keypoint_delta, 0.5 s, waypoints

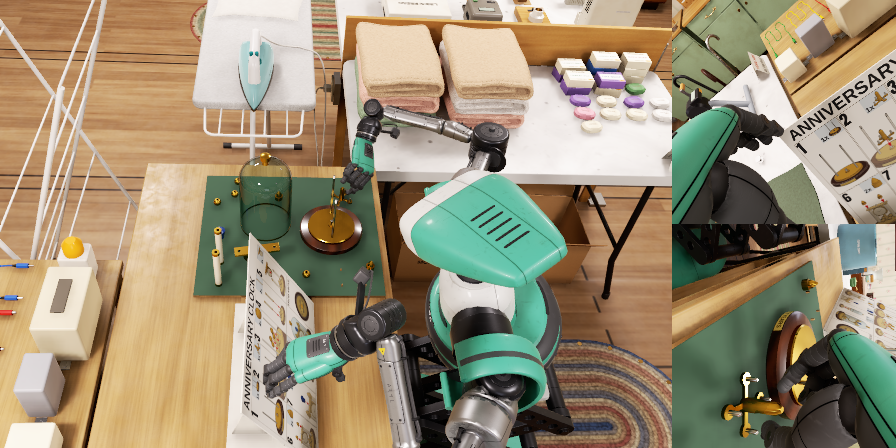R 126 1277 1329, -55 82 -18, 32 0 -95, 17, tips 15 24 124, 15 68 126, 6 44 75, -10 40 66, -21 39 60. L 22 997 564, 0 100 0, 100 0 5, 96, tips 15 12 123, 21 -106 124, 4 -106 125, -13 -107 122, -28 -104 102. Base. Camera 1336, 5 73 68, 100 -7 0

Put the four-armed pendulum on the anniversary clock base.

R493511498505500488497500511t500508500i501489500m500500500r500500500l500500500 L499500500 B500500500
